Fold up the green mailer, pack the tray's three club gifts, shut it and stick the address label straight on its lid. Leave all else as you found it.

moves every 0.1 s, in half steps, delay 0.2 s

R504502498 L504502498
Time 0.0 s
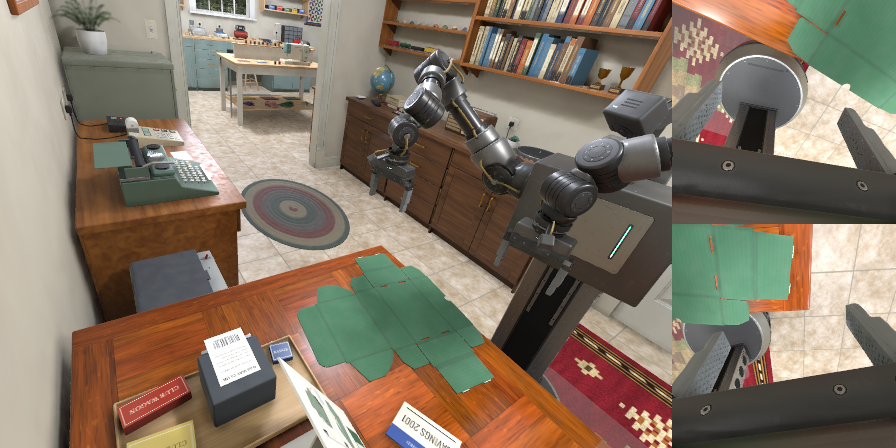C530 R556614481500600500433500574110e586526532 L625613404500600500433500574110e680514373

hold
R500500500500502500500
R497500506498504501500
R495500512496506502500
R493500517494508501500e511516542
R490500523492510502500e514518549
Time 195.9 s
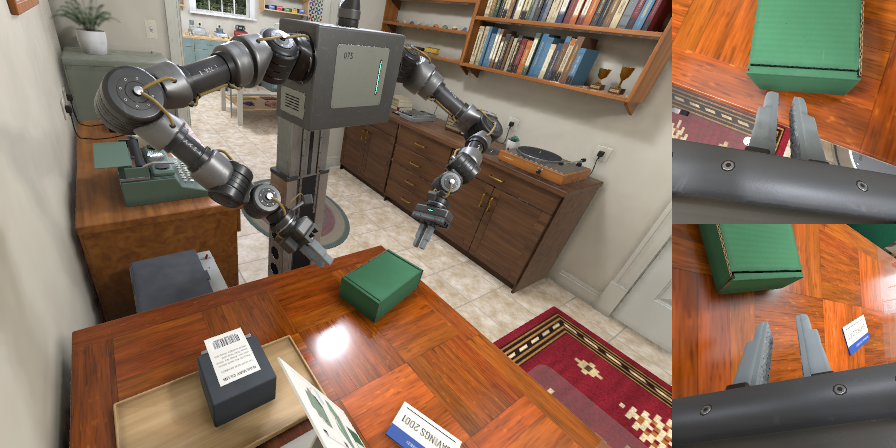C530 R508629415578561483547427450024e409543418 L584641465466575443435525572013e644569553

R406510434473508478500
R407510436474508477500
R405510435474508477500
R407510436473508478500e515550503
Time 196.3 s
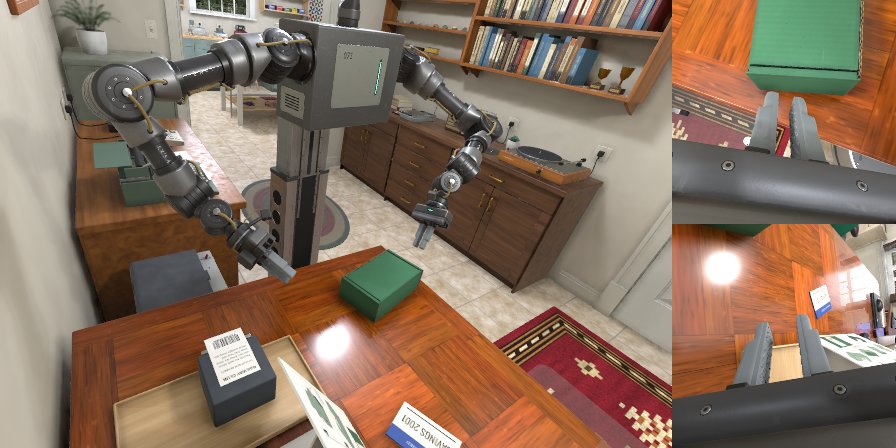C530 R490631403584546470534414462024e404543422 L584641465466575443435525572013e644569553

R407510436473508478500e518570509
R413510437474508477500e511586526
R417510442477508478500e505598545
R431506455481508481500e500592556
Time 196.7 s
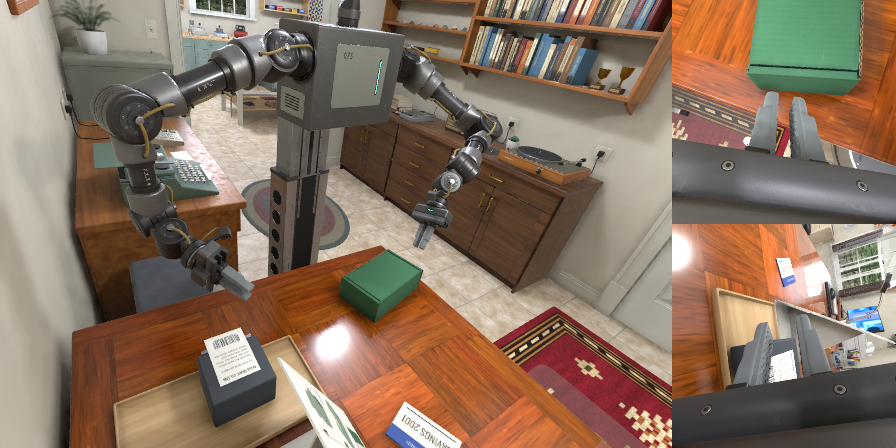C530 R469633390588526459519404480024e406552424 L584641465466575443435525572013e644569553

R448506466485506485500e497582563
R457506471489506488500e499578566
R459504470489506488500e514588569
R464508471490506489500e536600569
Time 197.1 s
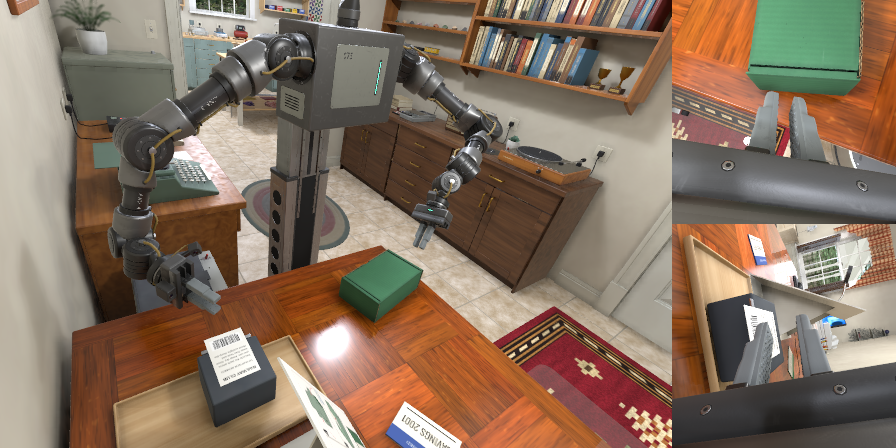C530 R455634380589508454506400494024e406575438 L584641465466575443435525572013e644569553

R472522476494506494500e558598558
R480534483498508496500e564580541
R488536486498506496500e552554522
R498542488e547536507
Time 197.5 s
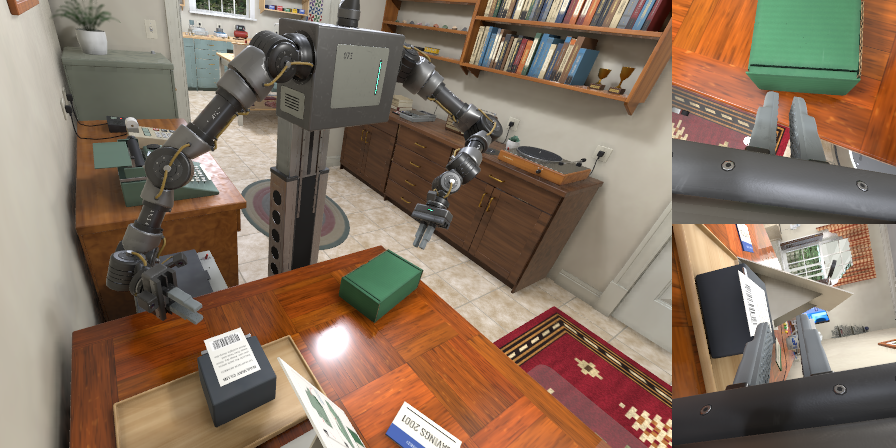C530 R448637376588502452502400499024e412590448 L584641465466575443435525572013e644569553

R507548492501502497500
R509536495
hold
R502502499500500500500
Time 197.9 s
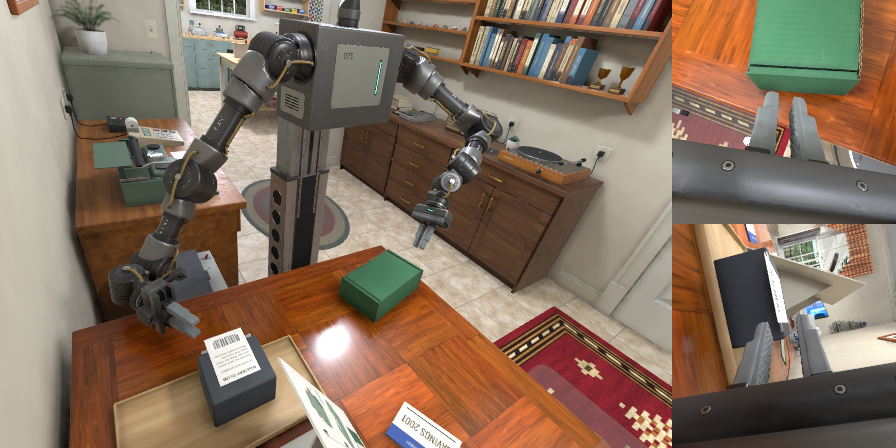C530 R448646375587500450500400500024e424599450 L584641465466575443435525572013e644569552

hold
hold
hold
hold
R499498498
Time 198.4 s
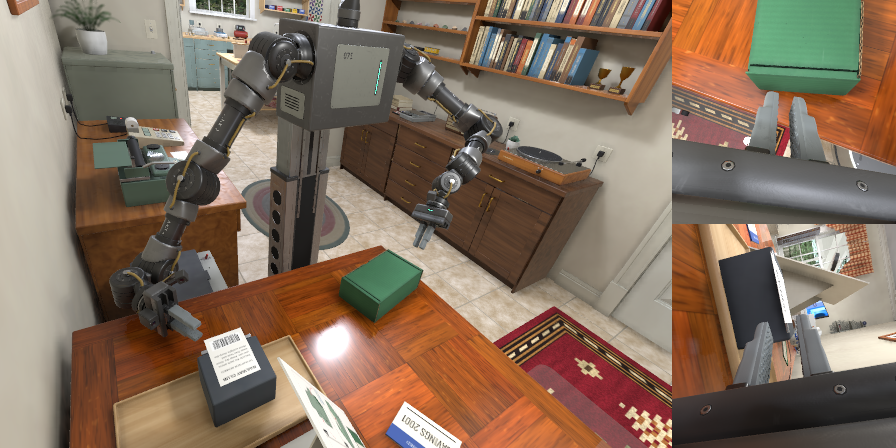C530 R448647374587500450500400500024e425600450 L584641465466575443435525572013e644569552

R501498497
hold
hold
hold
R519500492500500500497
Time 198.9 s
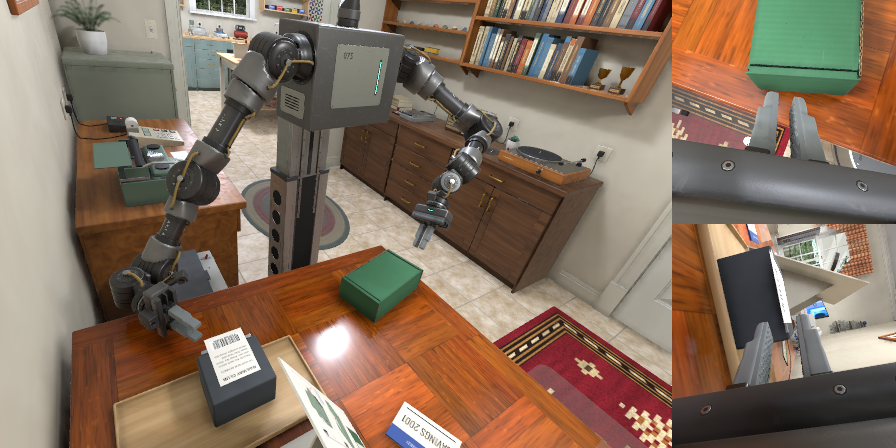C530 R449646374587500450500400500024e425599450 L584641465466575443435525572013e644569553

R538500482500500500496
R546498476
R542500476
R525500487
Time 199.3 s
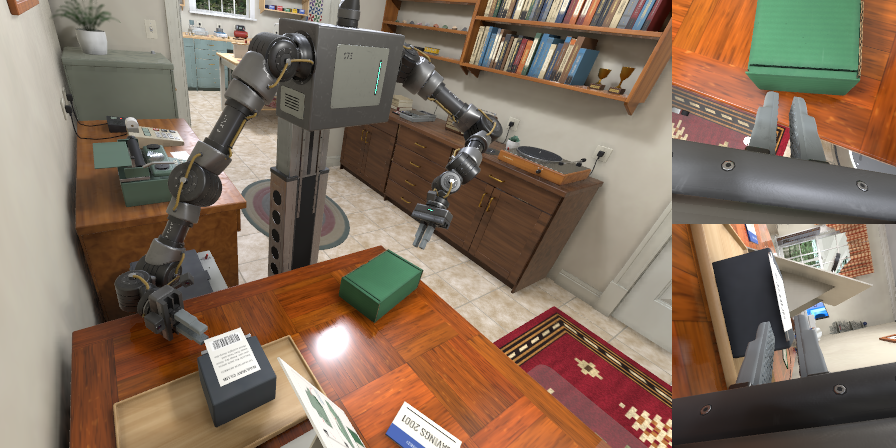C530 R455646371587500450500400500020e428600447 L584641465466575443435525572013e644569553

hold
R500500500
R500500500500500500480
hold
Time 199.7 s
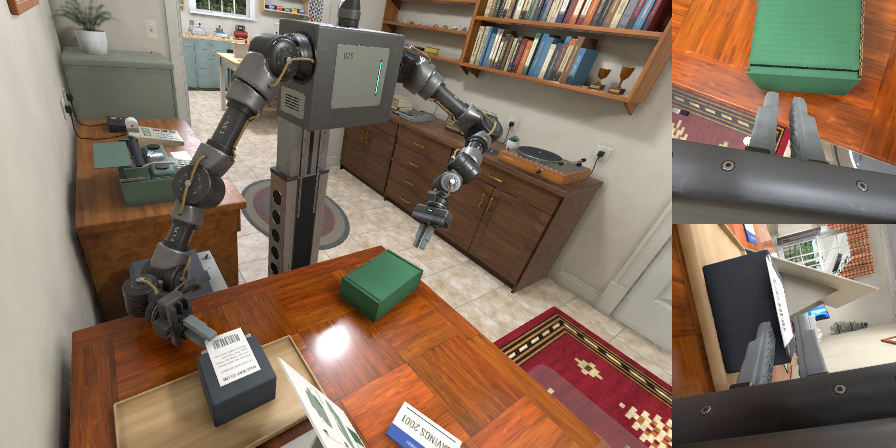C530 R458646369587500450500400500020e429600446 L584641465466575443435525572013e644569553

hold
hold
hold
hold
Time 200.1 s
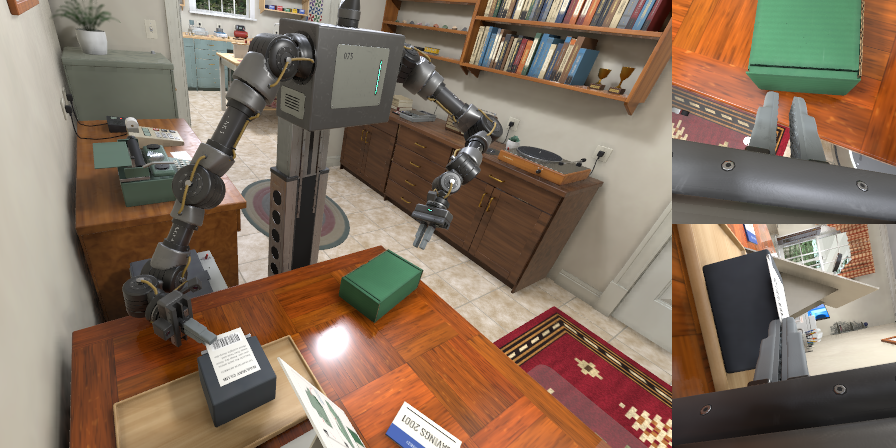C530 R458647369587500450500400500000e429600446 L584641465466575443435525572013e644569553

R498496501
R493478504
R484456508e469482501
R466438518e437462497
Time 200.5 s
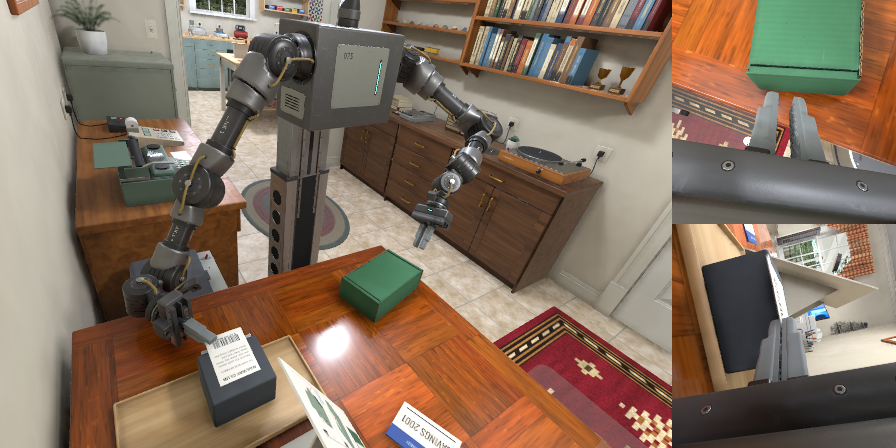C530 R458645369587500450500400500000e428599446 L584641465466575443435525572013e644569553

R456426528e399422488
R473434539499498498500e384388473
R508454550502496499500e411384463
R539472556503496501500e445408468
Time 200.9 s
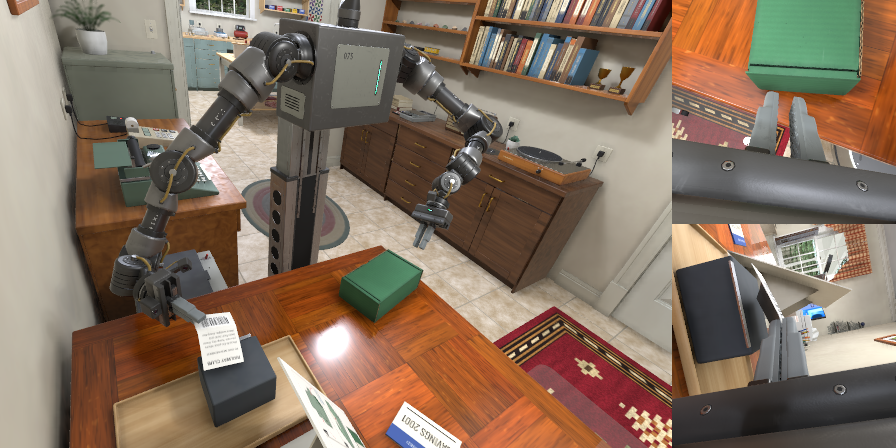C530 R451631374587500450500400500000e409584443 L584641465466575443435525572013e644569553

R562486562501494502500e465432480
R583496567501494502500e476456492
R593500569503492501500e486476496
R596500567501490502500
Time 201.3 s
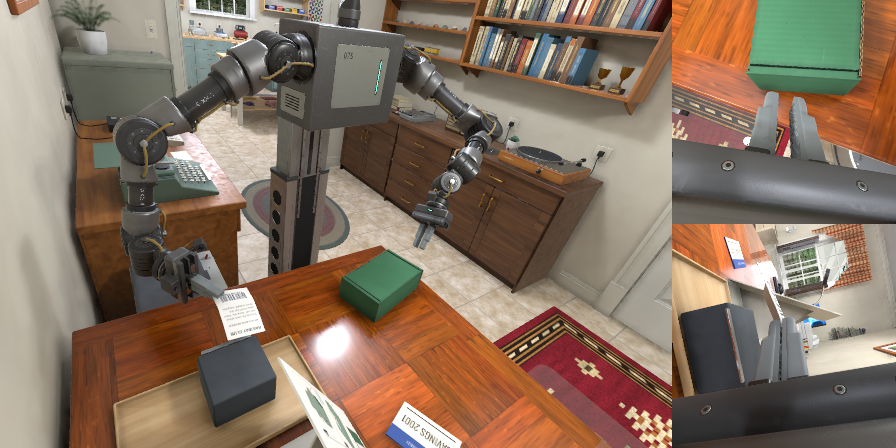C530 R464628386588502453501400499000e400569439 L584641465466575443435525572013e644569553

R596502567502490504500
R596502567502492504500
R597502569501492502500
R595502569503490501500
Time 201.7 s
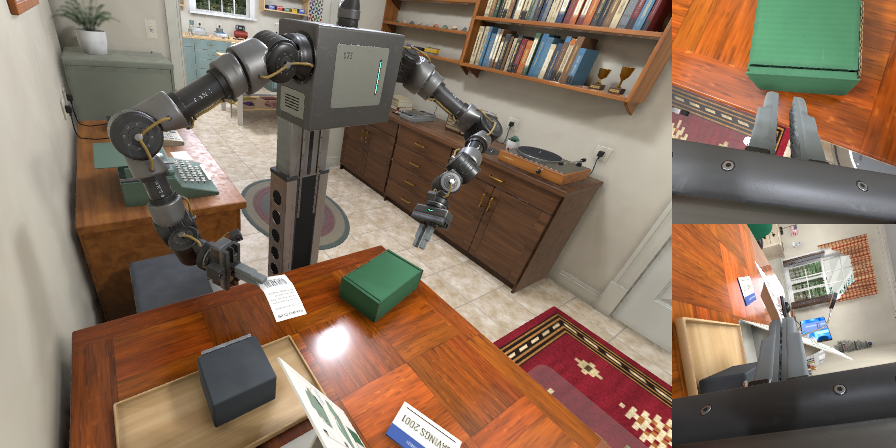C530 R484628400590504457503400497000e401567437 L584641465466575443435525572013e644569553

R595500569503490501500
R595500568501492502500
R595502568501492502500
R595502568501492502500 L497498495501500502497
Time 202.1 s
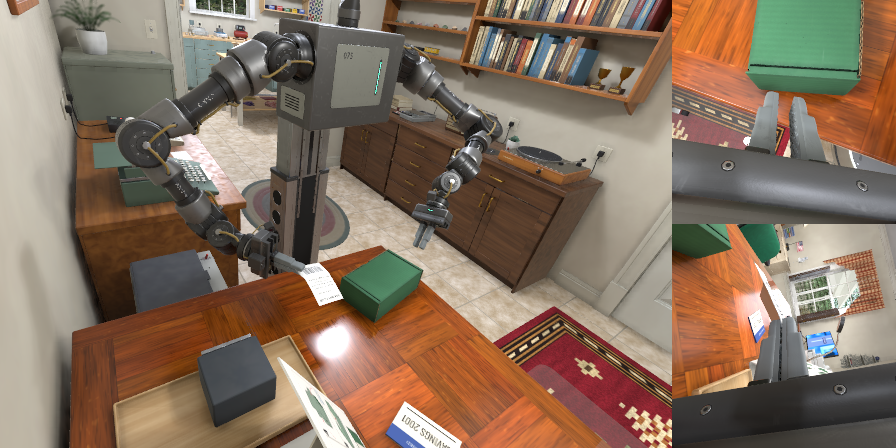C530 R501628412592504462503400496000e404571437 L584641465466575443435525572013e644569553

R595502568503492501500e544548502 L479488468512498501500e489482440
R596500567503492501500 L460478437521496498500e472468386
R594502563503492501500 L447472417527494495500e455458359
R589506562503492501500 L444472416527492495500e440456360
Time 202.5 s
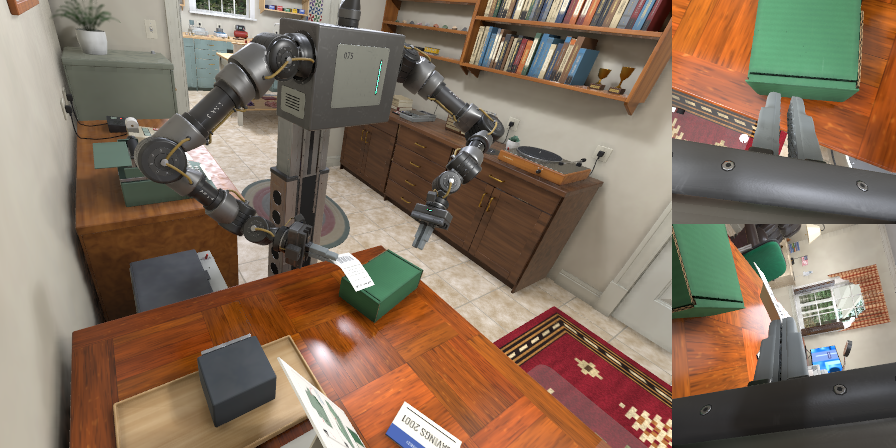C530 R522629426594506467504400496000e411581438 L581639461466577447435521573009e643568548

R570518551504492503500 L447472422527492495500
R552534543506494506500 L447470422527494495491
R528546524506498508500 L447470422527494495500
R508548507506500506500 L448474423526492493500
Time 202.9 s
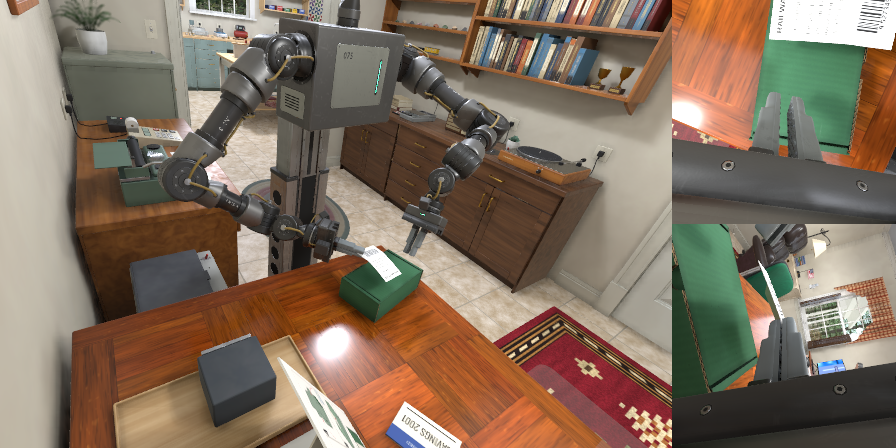C530 R540633439596508472507400493000e424593441 L568633442471588463431508572009e626557514

R497542499 L462500445518494495500
R497534499501500502500 L477528469510496497500
R501528502501500502500 L494546492
R504524503 L502548499
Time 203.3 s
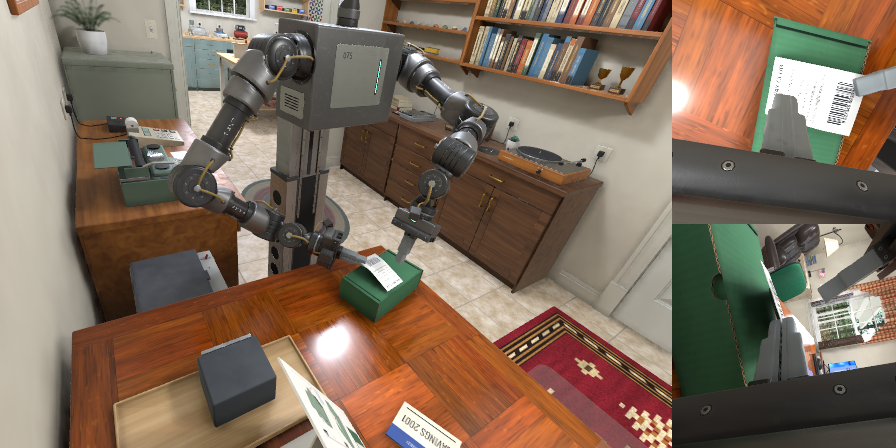C530 R541642439596512473509401491000e427597444 L559633429476594475428500570000e608552498

R503516501 L503532501500500500500
L500512500
R497500499
hold
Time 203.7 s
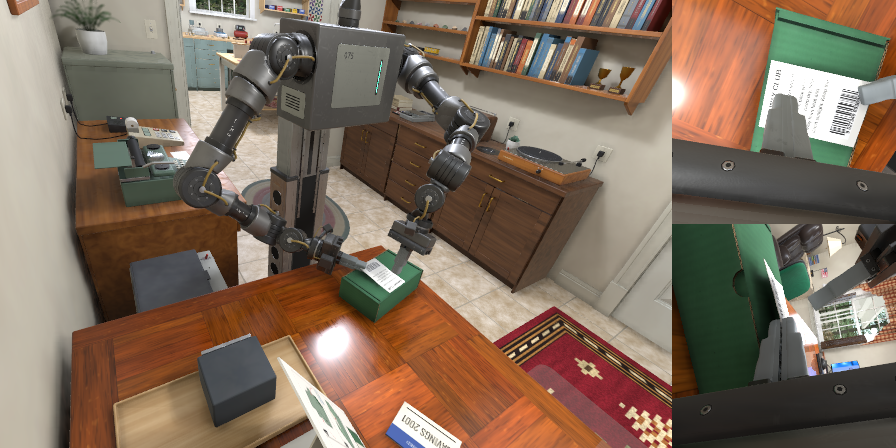C530 R542645440595512473510401490000e428598445 L560639429476594475428500569000e605556498

hold
hold
R499500503 L500518500
R500500504 L499536498
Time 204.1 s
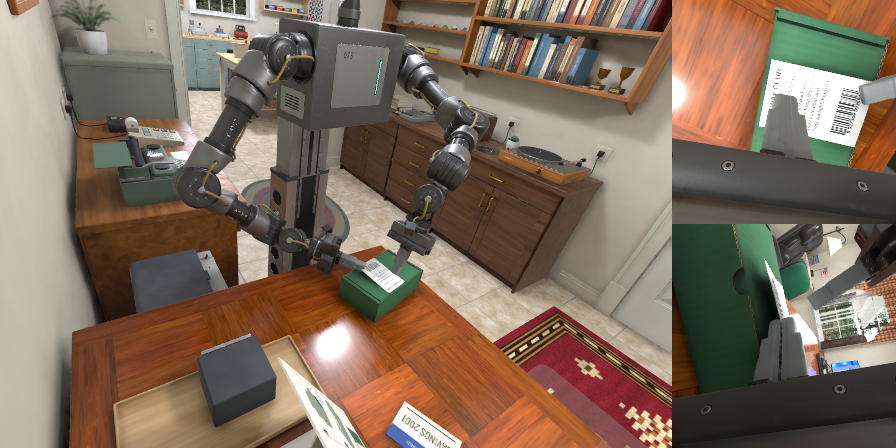C530 R541645440595512473510401490000e428598445 L560639430476594475428500569000e605556498

R500500504 L500538500
L500526500
L501518502
L501516502
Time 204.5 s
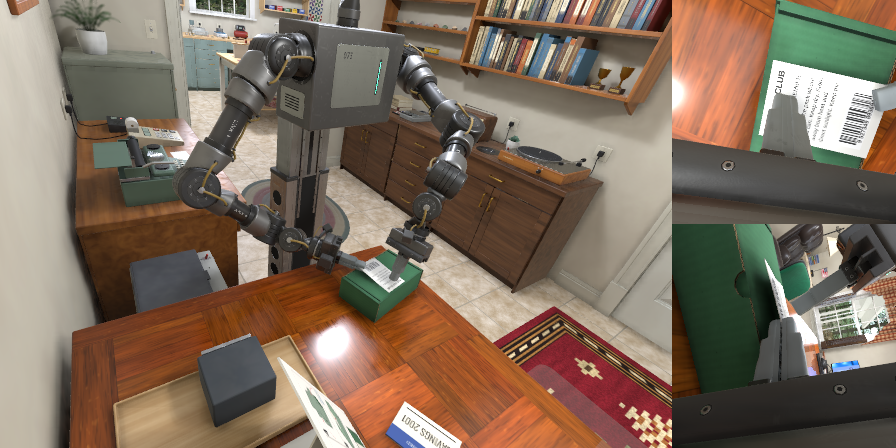C530 R541645440595512473510401490000e428598445 L560646429476594475428500569000e602560498

L500514500
L502512499
L502512499
R501500502500500500510
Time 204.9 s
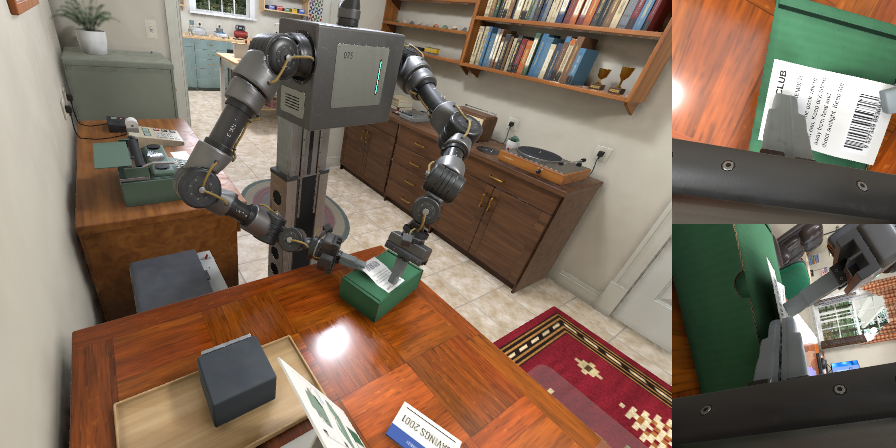C530 R541645440595512472510401490000e428598445 L560648429476594475428500569000e602561498

R500498500500500500509 L502512499
hold
hold
R500500500
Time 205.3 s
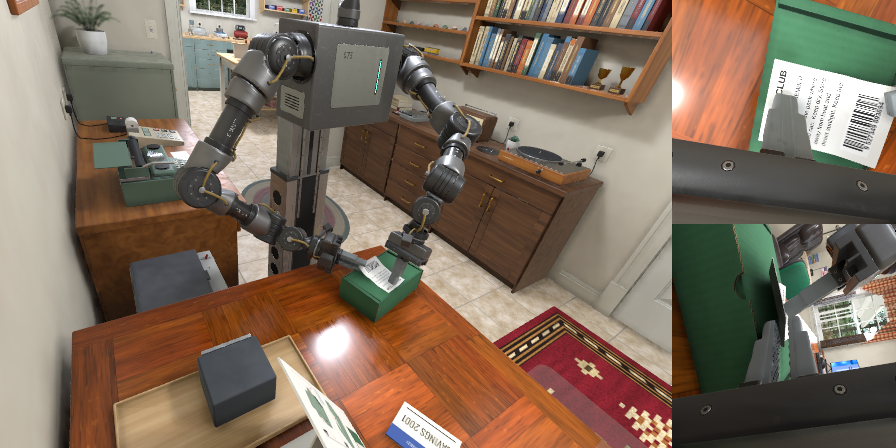C530 R541645440595512472510401490008e428599446 L560648429476594475428500570000e602561498

hold
hold
hold
hold
hold
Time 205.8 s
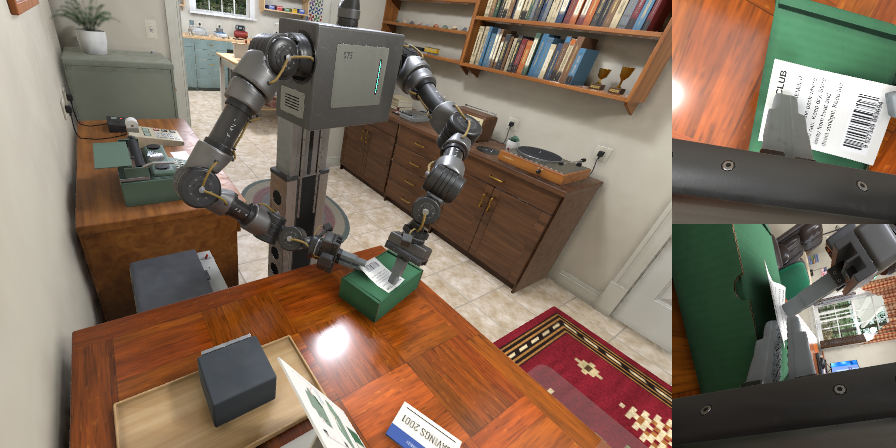C530 R541645441595512472510401490008e428598446 L560648429476594475428500570000e602561498

hold
R501502497
hold
hold
R501500497
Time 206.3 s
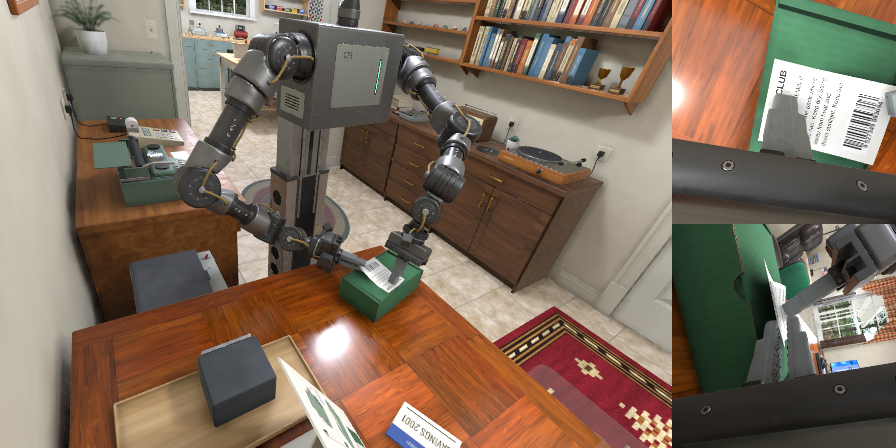C530 R541645440595512472510401490008e428599446 L560648429476594475428500570000e602561498

hold
hold
R495502503
R489502508
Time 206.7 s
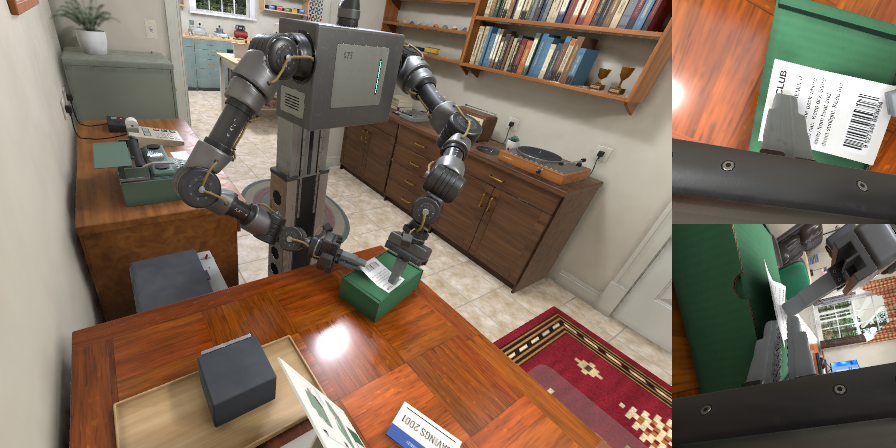C530 R541645440595512472510401490008e428598445 L560648429476594475428500570000e602561498

R480500517
R471498522
R458496524
R449490523500500500524 L500510500
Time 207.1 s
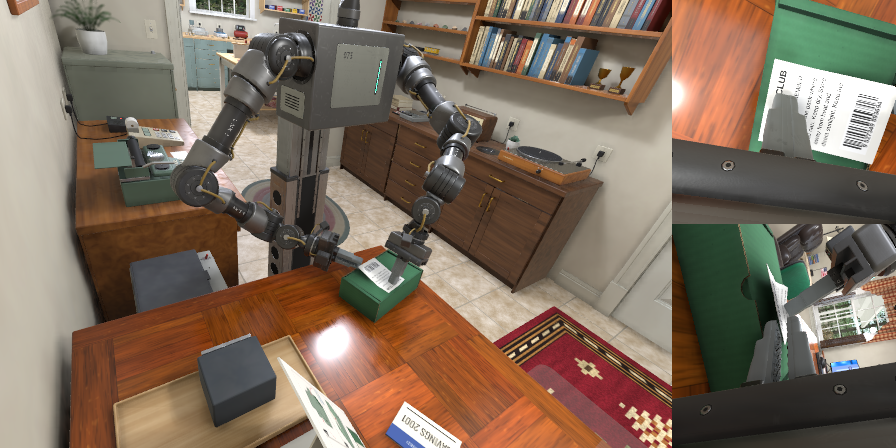C530 R537644444595512472510401490008e425598447 L560648429476594475428500570000e602561498

R449478511 L500498500
R452470496500500500540 L497484504e510484497
R458466488500500500531 L482480517
R464464487500500500540 L466488534
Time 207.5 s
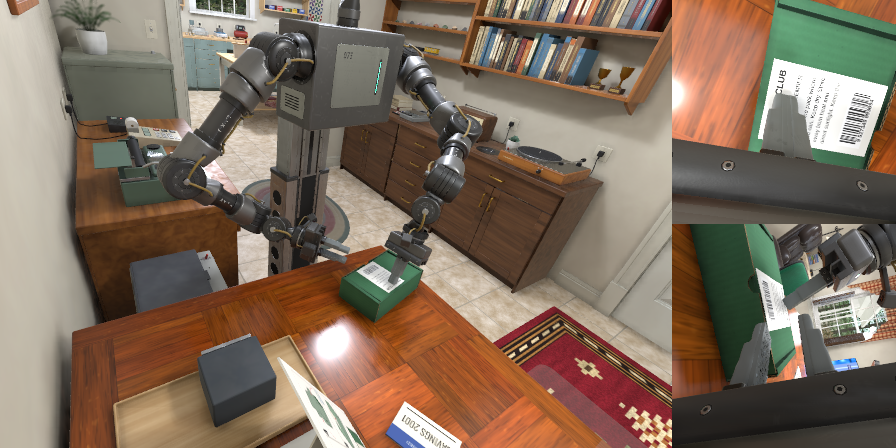C530 R527640446595513472510401490042e416592447 L559647430476594475428500569000e602560498

R466464486499500498528 L462502536
R467464484499500498539e475458475 L475512525
R466464482 L488520511
R468466483 L497524504
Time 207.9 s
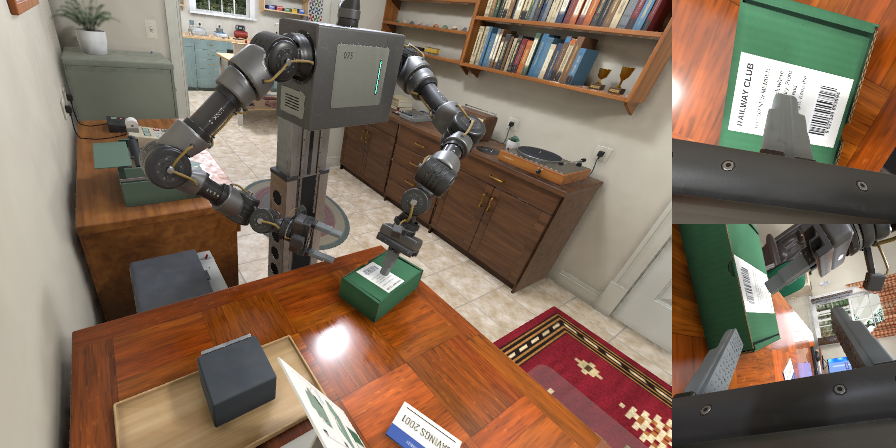C530 R520634444595512472510401490091e411586444 L553646436476594475428500569000e605561499

R479480491
L501510502
hold
L501508502
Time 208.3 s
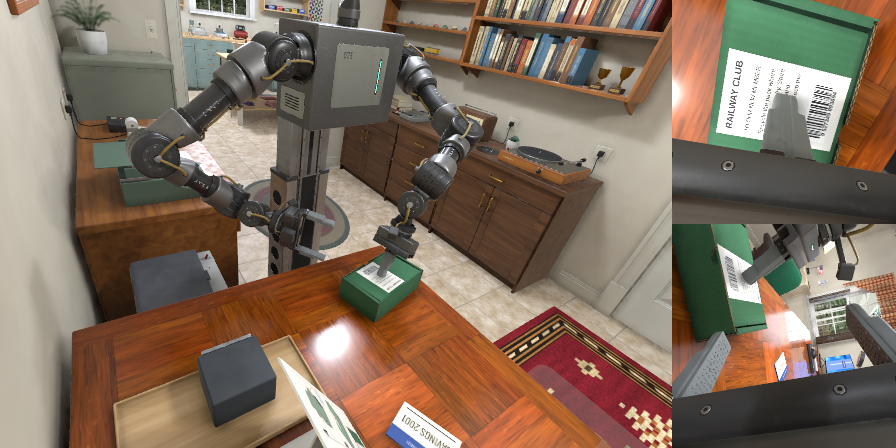C530 R514628442595512472510401491110e406578441 L553648436476594475428500569000e604563500

R502500499 L501494502
L497482504
L482480517
L466488534
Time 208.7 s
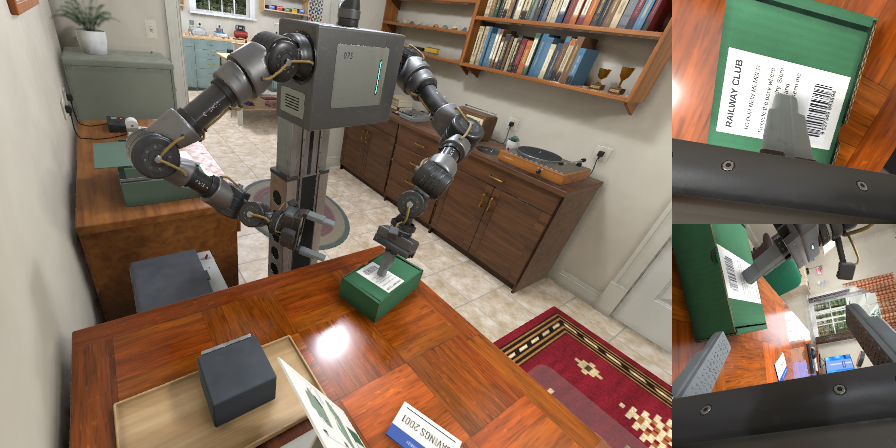C530 R514628441595512472510401490110e406578441 L553648436476594475428500569000e604563500

L466502534
L475512522
L488522511
L496524505
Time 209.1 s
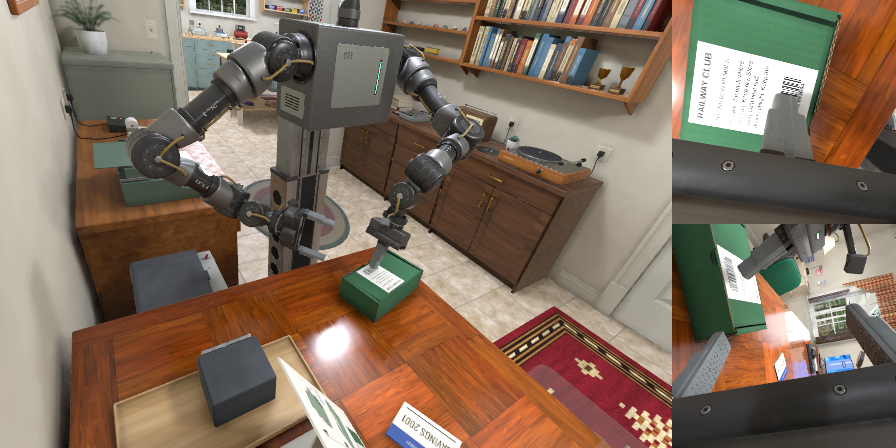C530 R514628442595512472510401491110e406578441 L546647442476594475428500569000e605565501

L499516503
L500510500
hold
hold
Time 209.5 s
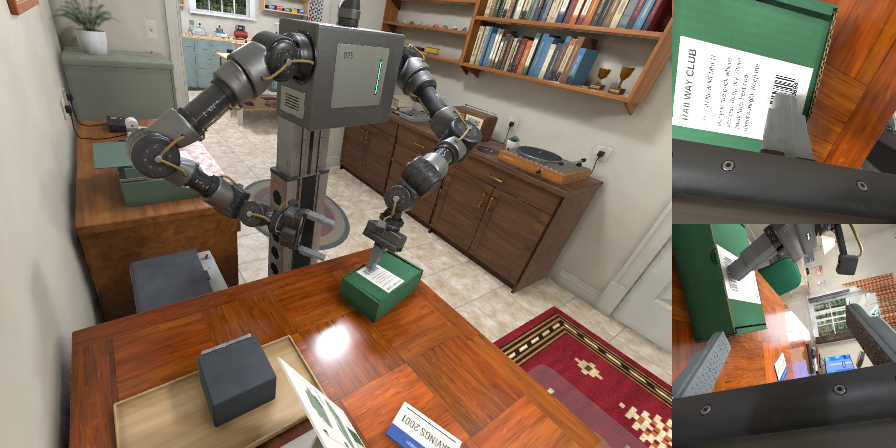C530 R514628442595512472510401491110e406578441 L546649443476594475428500569000e604566502

hold
L503486501500500500510
L506462503500500500529e518472495
L523448513
L541450526500500500540
L551454532501500502534
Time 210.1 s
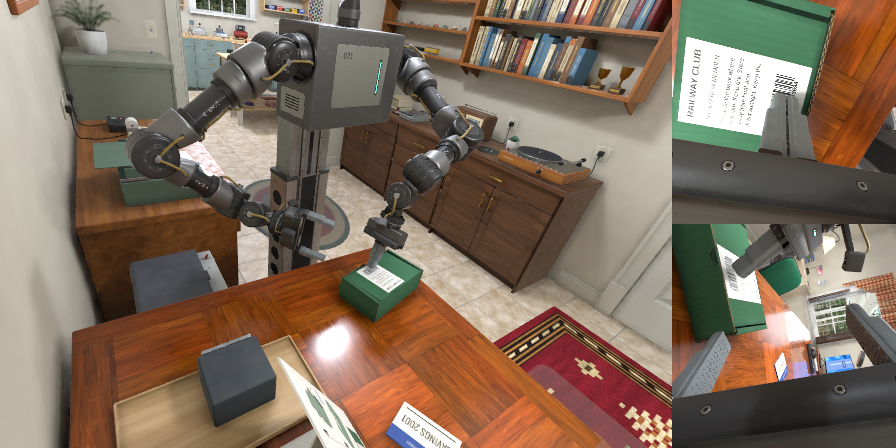C530 R514628441595512472510401490110e406578441 L547644443476594475428500569015e608562502

L553454531501500502540
L553458531502500499533
L552456529502500499540
L547458529500500500531
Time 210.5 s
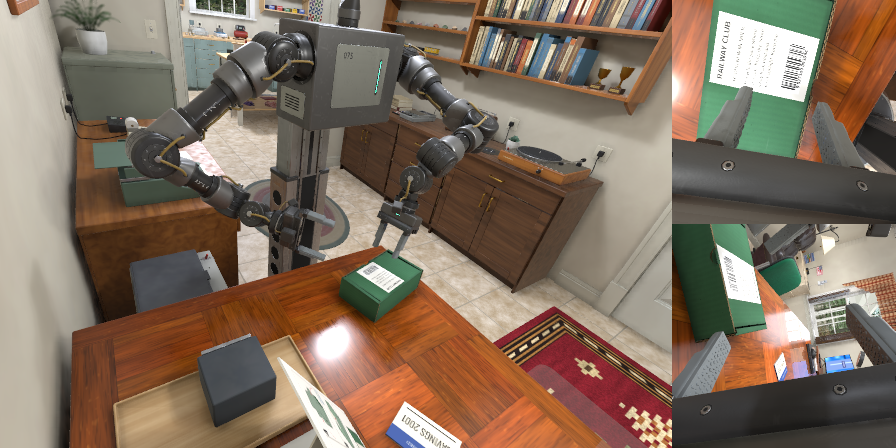C530 R514628441595512472510401491110e406578441 L557634450476594475428500569072e620556508

L546460528500500500500
L531476520
hold
hold
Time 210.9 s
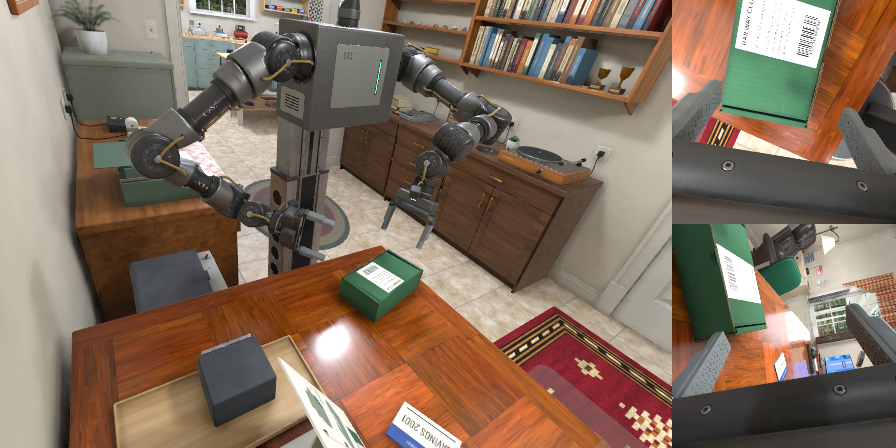C530 R514628441595512472510401491110e406578441 L567625456476594475428500569110e629551513

L496500497
hold
hold
hold
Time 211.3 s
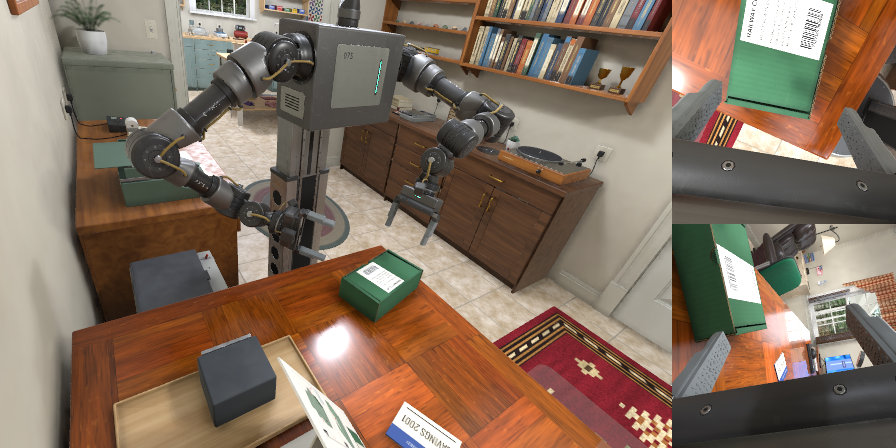C530 R514628441595512472510401490110e406578441 L568625456476594475428500569110e629551513

hold
L500500500
hold
hold
